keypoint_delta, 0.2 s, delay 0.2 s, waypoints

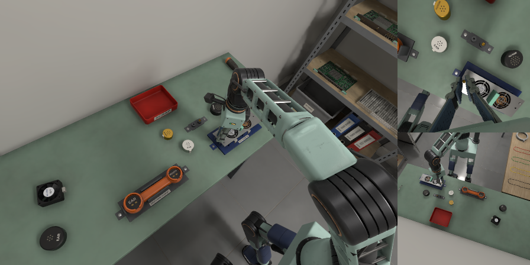R 186 666 407, 0 100 1, 10 -1 99, 11. Base. Camera 722, 13 84 52, 99 -15 0

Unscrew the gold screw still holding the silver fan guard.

R502500504474500509526501487 B500501500
